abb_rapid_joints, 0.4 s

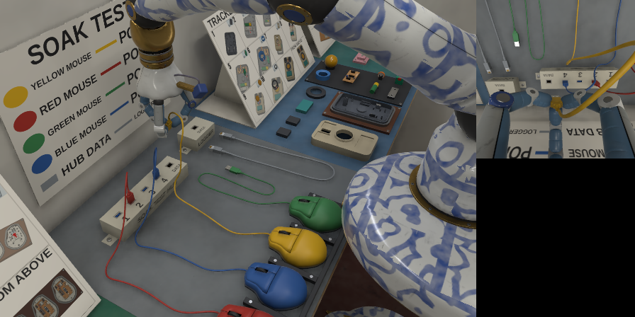R joints -39 54 -52 82 -136 -66 102, 598 77 163, 0 -1 -100, 52 86 -1, 8, tips 0 -15 133, 11 10 133, -5 3 128. Torso joints 585. Base. Camera 131 616 675, 37 -66 -65, -87 -49 0
MoveAbsJ [-39.1,54.4,-52.0,81.5,-136.3,-65.5,101.9], vmax, fine, tool0;
g_MoveTo 7.6;
Set_thumb [0.0,-14.6,132.6];
Set_index [10.9,10.4,132.7];
Set_middle [-5.0,3.0,127.8];
Set_torso [584.6];
Set_base [0.0,0.0,0.0];

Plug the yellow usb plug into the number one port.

MoveAbsJ [-38.7,63.5,-50.2,58.9,-135.7,-79.7,117.1], vmax, fine, tool0;
g_MoveTo 0.0;
Set_thumb [0.0,-7.1,128.0];
Set_index [3.4,0.4,125.2];
Set_middle [-2.4,1.5,126.3];
Set_base [0.0,-0.1,0.0];
